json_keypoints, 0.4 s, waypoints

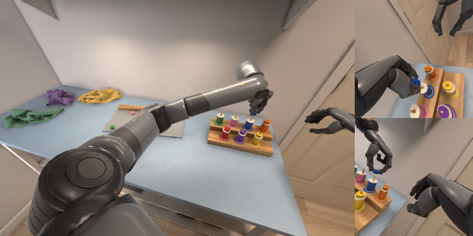R 758 -81 179, 23 44 -87, 71 53 46, 23, tips 17 27 123, 25 66 125, 6 66 125, -14 67 121. L 723 120 170, 3 -5 -100, -96 29 -4, 19, tips 17 -28 124, 25 -63 125, 6 -64 124, -13 -40 62. Base. Head 41 40. Camera 115 56 548, 58 50 -64, 66 -75 0
{"right": {"points": [730.3, -134.5, 283.3, 743.0, -92.5, 169.6, 773.4, -70.2, 189.2], "thumb": [16.9, 27.0, 123.3], "index": [25.3, 66.2, 124.6], "middle": [5.6, 65.8, 124.7], "ring": [-14.4, 67.0, 121.2]}, "left": {"points": [719.4, 125.7, 289.9, 704.2, 125.4, 169.3, 741.4, 114.1, 170.9], "thumb": [16.7, -28.1, 123.9], "index": [25.0, -63.5, 125.4], "middle": [5.6, -63.6, 124.4], "ring": [-13.2, -40.5, 62.1]}, "base": [0.0, 0.0, 0.000], "head": [0.715, 0.697]}

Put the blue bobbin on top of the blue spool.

{"right": {"points": [730.2, -134.3, 283.4, 742.8, -92.4, 169.6, 773.4, -69.9, 189.3], "thumb": [17.0, 26.9, 123.3], "index": [25.3, 65.9, 124.7], "middle": [5.6, 66.0, 124.7], "ring": [-14.9, 66.8, 121.2]}, "left": {"points": [720.0, 126.8, 277.5, 712.4, 123.5, 157.2, 735.8, 116.4, 158.4], "thumb": [16.8, -34.5, 122.3], "index": [25.0, -60.4, 124.5], "middle": [5.6, -61.9, 123.7], "ring": [-13.1, -40.4, 62.9]}, "base": [0.0, 0.1, 0.000], "head": [0.714, 0.697]}
